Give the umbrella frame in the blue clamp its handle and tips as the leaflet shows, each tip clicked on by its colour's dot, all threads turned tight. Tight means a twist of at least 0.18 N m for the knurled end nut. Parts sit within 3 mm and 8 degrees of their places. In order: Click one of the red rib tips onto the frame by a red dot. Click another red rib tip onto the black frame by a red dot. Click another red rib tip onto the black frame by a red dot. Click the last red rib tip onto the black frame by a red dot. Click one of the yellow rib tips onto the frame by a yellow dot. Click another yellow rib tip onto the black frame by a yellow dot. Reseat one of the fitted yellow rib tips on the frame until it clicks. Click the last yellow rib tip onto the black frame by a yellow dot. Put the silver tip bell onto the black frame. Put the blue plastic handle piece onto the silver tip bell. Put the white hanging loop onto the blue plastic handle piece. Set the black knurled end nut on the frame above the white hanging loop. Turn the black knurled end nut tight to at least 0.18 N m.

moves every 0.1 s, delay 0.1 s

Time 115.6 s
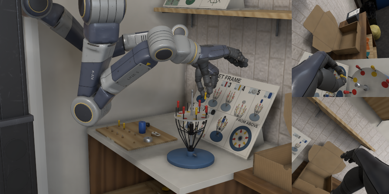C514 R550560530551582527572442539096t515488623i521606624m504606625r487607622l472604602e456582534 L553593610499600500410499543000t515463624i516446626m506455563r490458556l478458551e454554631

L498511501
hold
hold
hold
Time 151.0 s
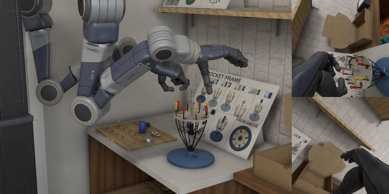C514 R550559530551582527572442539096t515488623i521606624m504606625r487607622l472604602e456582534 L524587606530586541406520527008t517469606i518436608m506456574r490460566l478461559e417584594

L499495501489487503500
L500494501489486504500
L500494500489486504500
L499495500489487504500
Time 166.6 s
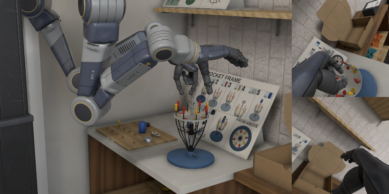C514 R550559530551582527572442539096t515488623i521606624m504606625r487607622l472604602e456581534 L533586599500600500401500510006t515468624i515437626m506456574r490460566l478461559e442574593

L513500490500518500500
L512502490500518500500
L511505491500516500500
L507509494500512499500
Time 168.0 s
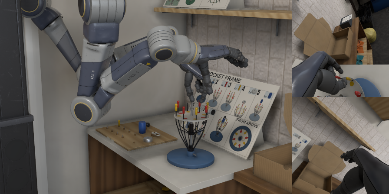C514 R550559530551582527572442539096t515488623i521606624m504606625r487607622l472604602e456581534 L540594594500600500410500543006t515468624i515437626m506456574r490460566l478461559e447571596

L498517500t500496500i501505500
L499510500t500495500i501506500
L499504500i501506500
Lt499496500i500506500
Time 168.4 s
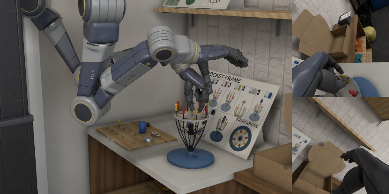C514 R550559530551582527572442539096t515488623i521606624m504606625r487607622l472604602e456581534 L540600594500600500410500543000t515464624i516442626m506456574r490460566l478461559e445572596

Lt500496500i500503500
L498498500t500496499i500506498
L498497500t501491496i502511495m500500497r500500497l501500498
L499497500t502487495i503515494
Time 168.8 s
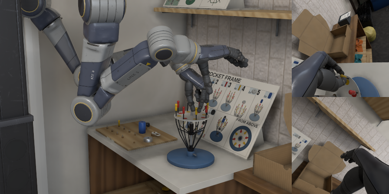C514 R550559530551582527572442539096t515488623i521606624m504606625r487607622l472604602e456581534 L540600594500600500410500543000t515463625i516443626m506456574r490460566l478461559e445572596

L499495500i503515494m500500497r500500497l501499497
L498494500t501487495m500500497r500500497
L498494500m500500497r500500497l501500498
Lm500500497r500500497l500500498
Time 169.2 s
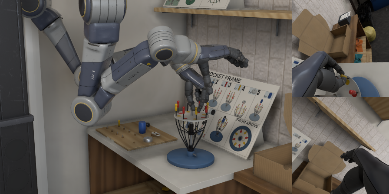C514 R550560531551582527572443539096t515488623i521606624m504606625r487607622l472604602e456582534 L540599594500600500410500543000t515463624i517444626m506456570r490460562l479460556e445572596

Lt502487496m500500497r500500497l500500498
hold
Lm500500497r500499497l500499498
hold
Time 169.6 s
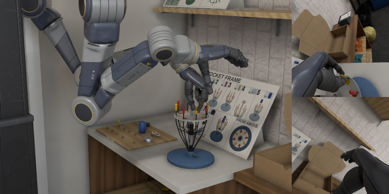C514 R550559530551582527572443539096t515488623i521606624m504606625r487607622l472604602e456581534 L540599594500600500410500543000t515463624i517444626m506456567r490460559l479460554e445572596

L498495500m500500497l500499498
hold
L499494500m500499498r499499499l500499499
hold
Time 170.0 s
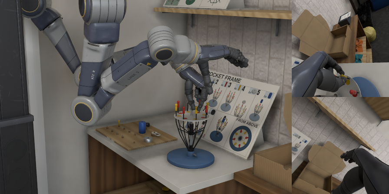C514 R550560530551582527572443539096t515488623i521606624m504606625r487607622l472604602e456581534 L540599594500600500410500543000t515463624i517444626m506456564r490459557l478459552e446572596

L498496500
hold
hold
hold
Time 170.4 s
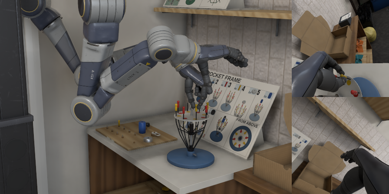C514 R550559530551582527572442539096t515488623i521606624m504606625r487607622l472604602e456581534 L540597594500600500410500543000t515463624i517444626m506455563r490458556l478458551e446571596

hold
L498501500
L498502500
L498503500
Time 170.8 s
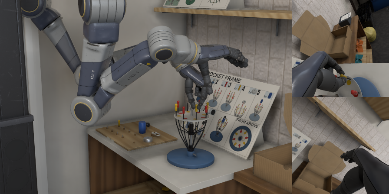C514 R550560530551582527572442539096t515488623i521606624m504606625r487607622l472604602e456581534 L540597594500600500410500543000t515463624i517445626m506455563r490458556l478458551e446571596

L498503500
L498503500
hold
Lt503487495r500499499
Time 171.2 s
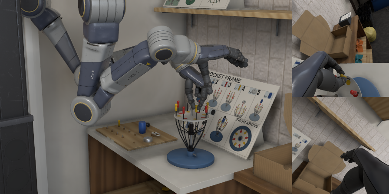C514 R550559530551582527572442539096t515488623i521606624m504606625r487607622l472604602e456581534 L540598594500600500410500543000t515462624i517445626m506455563r490458556l478458551e446572596

hold
hold
L498502500
L498502500
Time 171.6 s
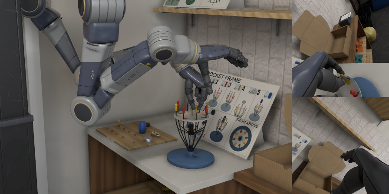C514 R550560530551582527572442539096t515488623i521606624m504606625r487607622l472604602e456581534 L540598594500600500410500543000t516462624i517445626m506455563r490457556l478458551e446572596

L498504500
L498506500
hold
hold
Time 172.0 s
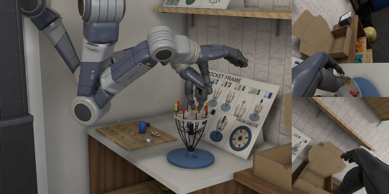C514 R549559530551582527572442539096t515488623i521606624m504606625r487607622l472604602e456581534 L540599594500600500410501543000t516462624i517445626m506455563r490457556l478458551e446572596

hold
L498503500t501494498i500507497
L498502500t500499500i500500501
Lt500501500i500498500
